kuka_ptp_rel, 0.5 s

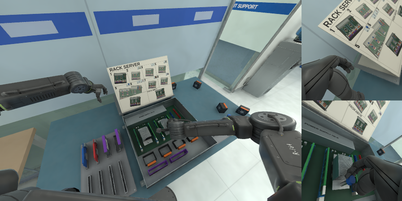R joints 73 35 -108 120 25 -80 105, 446 -82 71, 1 0 -100, 100 -9 1, 4, tips -4 35 100, 22 45 102, 7 59 106, -8 27 56, -17 33 45. L joints 109 69 -119 108 64 -50 50, 546 332 216, 0 0 -100, -100 -1 0, 58, tips 13 -4 105, 20 -75 105, 6 -74 105, -8 -34 56, -18 -33 50. Torso joints 774. Base. Camera 133 11 639, 69 5 -72, 8 -100 0

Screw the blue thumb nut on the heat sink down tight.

R: PTP_REL {A1 0.02, A2 -0.30, A3 0.05, A4 0.03, A5 0.08, A6 -0.37, A7 0.07}
R: GRIP(34.7)
R: SET_thumb({thumb_x 13.5, thumb_y -20.5, thumb_z 4.5})
R: SET_index({index_x -0.5, index_y 19.0, index_z 2.3})
R: SET_middle({middle_x -2.4, middle_y 5.6, middle_z -1.1})
R: SET_ring({ring_x 0.0, ring_y 5.2, ring_z 0.0})
R: SET_little({little_x -0.1, little_y 0.0, little_z 4.3})
L: PTP_REL {A1 0.02, A2 0.32, A3 -0.02, A4 -0.01, A5 0.14, A6 0.17, A7 -0.34}
L: GRIP(57.9)
SET_base({forward 0.2, left -0.2, turn_left -0.05})
